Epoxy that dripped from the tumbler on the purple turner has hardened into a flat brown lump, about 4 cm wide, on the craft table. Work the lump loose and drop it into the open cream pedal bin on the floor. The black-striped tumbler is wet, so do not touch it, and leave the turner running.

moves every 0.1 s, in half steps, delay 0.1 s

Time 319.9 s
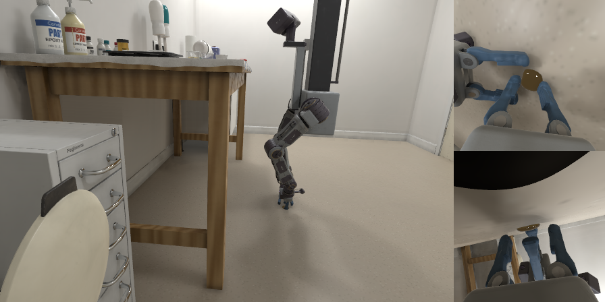C515 R592677622490555417599500488060e590591684 L592678619505593538491538408029e559579575

hold
hold
hold
hold
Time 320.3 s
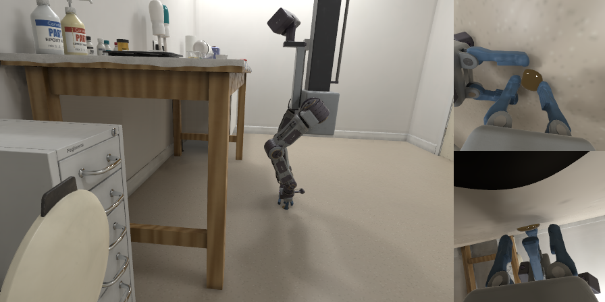C515 R592677622490555417599500488060e590591684 L592678619505593538491538408029e559579575

hold
hold
hold
hold
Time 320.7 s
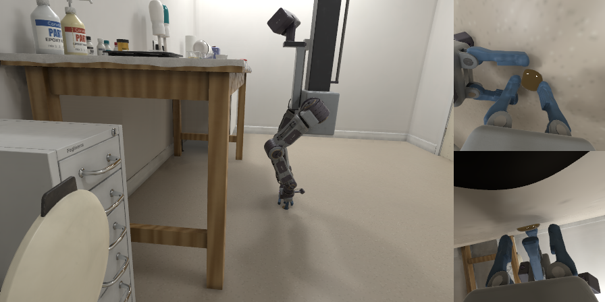C515 R592677622490555417599500488060e590591684 L592678619505593538491538408029e559579575

hold
hold
hold
hold
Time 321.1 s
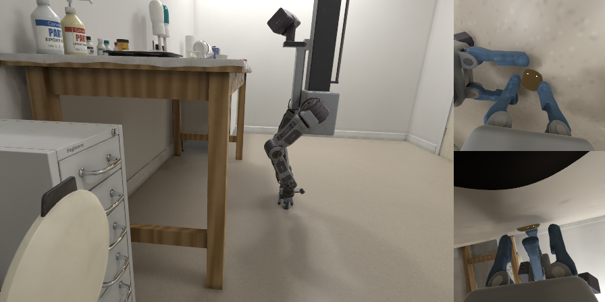C515 R592677622490555417599500488060e590591684 L592678619505593538491538408029e559579575

hold
hold
hold
hold
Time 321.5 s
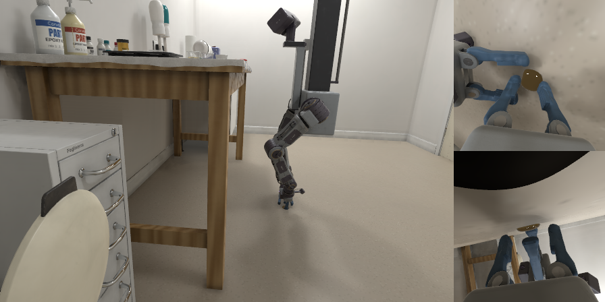C515 R592677622490555417599500488060e590591684 L592678619505593538491538408029e559579575

hold
hold
hold
hold
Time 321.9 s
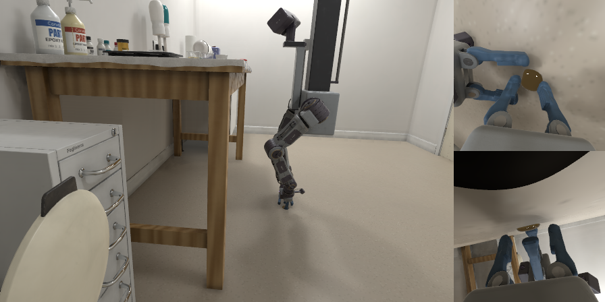C515 R592677622490555417599500488060e590591684 L592678619505593538491538408029e559579575

hold
hold
hold
hold
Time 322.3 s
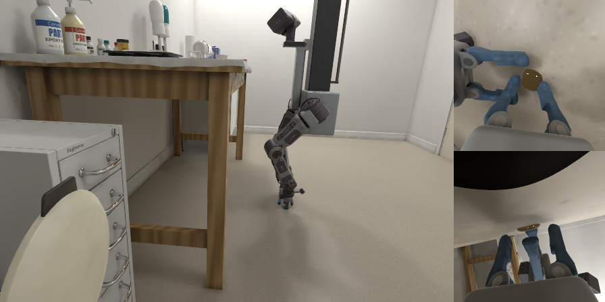C515 R592677622490555417599500488060e590591684 L592678619505593538491538408029e559579575

hold
hold
hold
hold
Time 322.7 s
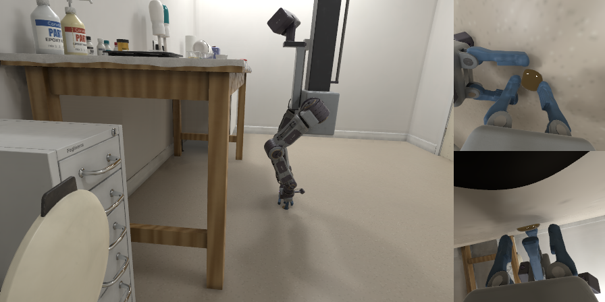C515 R592677622490555417599500488060e590591684 L592678619505593538491538408029e559579575

hold
hold
hold
hold
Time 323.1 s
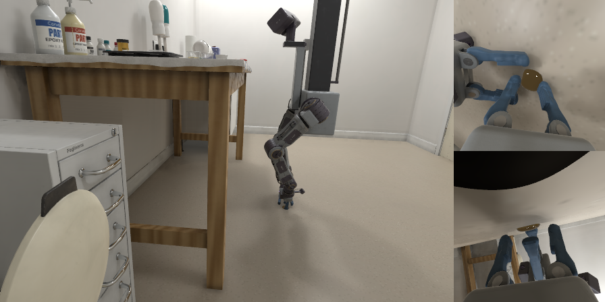C515 R592677622490555417599500488060e590591684 L592678619505593538491538408029e559579575

hold
hold
hold
hold
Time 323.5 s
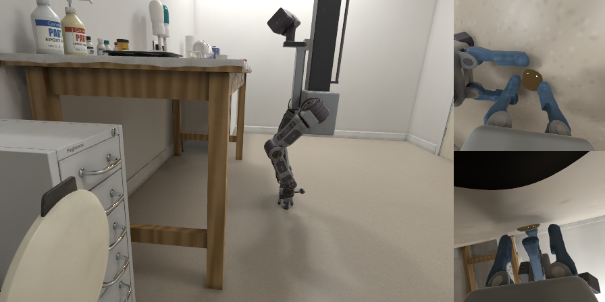C515 R592677622490555417599500488060e590591684 L592678619505593538491538408029e559579575

hold
hold
hold
hold
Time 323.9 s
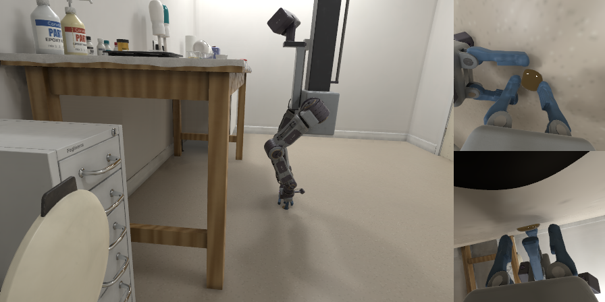C515 R592677622490555417599500488060e590591684 L592678619505593538491538408029e559579575

hold
hold
hold
hold
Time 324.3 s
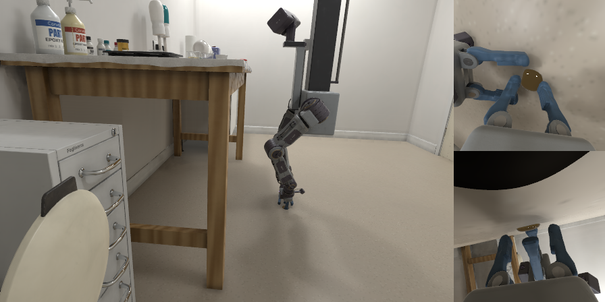C515 R592677622490555417599500488060e590591684 L592678619505593538491538408029e559579575

hold
hold
hold
hold
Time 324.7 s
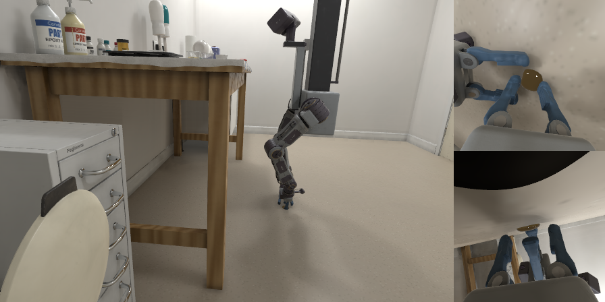C515 R592677622490555417599500488060e590591684 L592678619505593538491538408029e559579575

hold
hold
hold
hold
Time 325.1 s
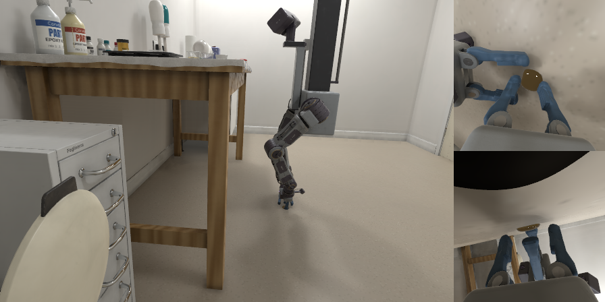C515 R592677622490555417599500488060e590591684 L592678619505593538491538408029e559579575

hold
hold
hold
hold
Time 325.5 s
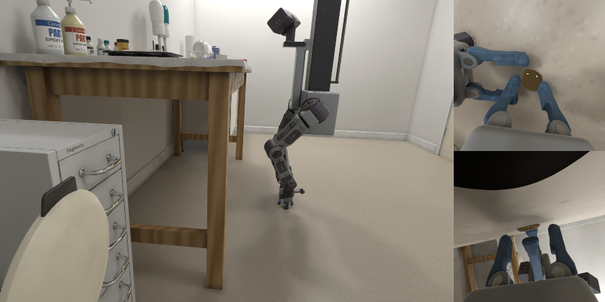C515 R592677622490555417599500488060e590591684 L592678619505593538491538408029e559579575

hold
hold
hold
hold
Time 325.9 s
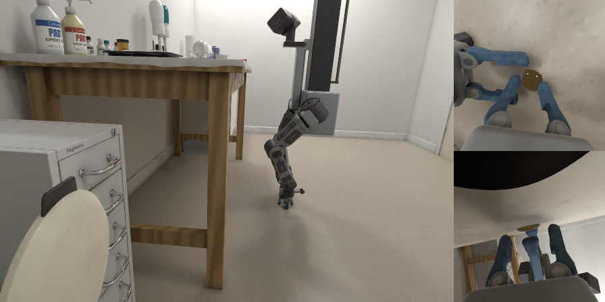C515 R592677622490555417599500488060e590591684 L592678619505593538491538408029e559579575

hold
hold
hold
hold
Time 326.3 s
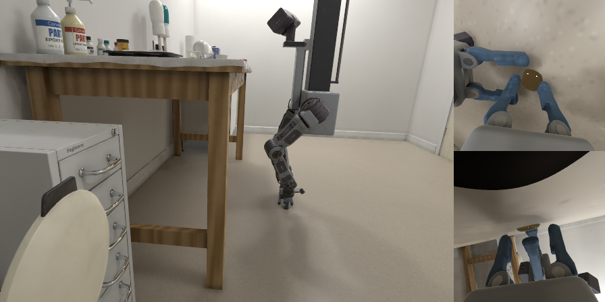C515 R592677622490555417599500488060e590591684 L592678619505593538491538408029e559579575

hold
hold
hold
hold
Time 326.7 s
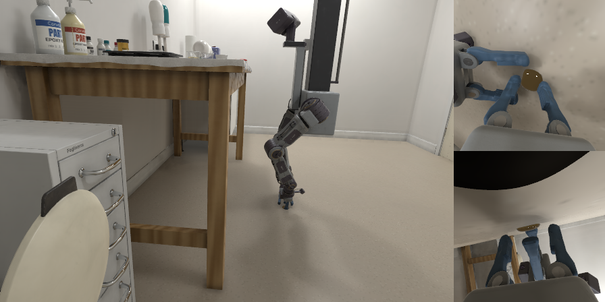C515 R592677622490555417599500488060e590591684 L592678619505593538491538408029e559579575

hold
hold
hold
hold
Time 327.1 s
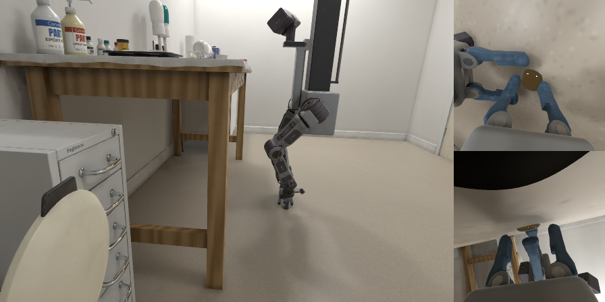C515 R592677622490555417599500488060e590591684 L592678619505593538491538408029e559579575

hold
hold
hold
hold
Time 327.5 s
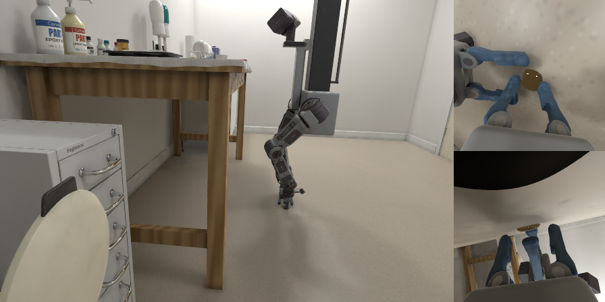C515 R592677622490555417599500488060e590591684 L592678619505593538491538408029e559579575

hold
hold
hold
hold
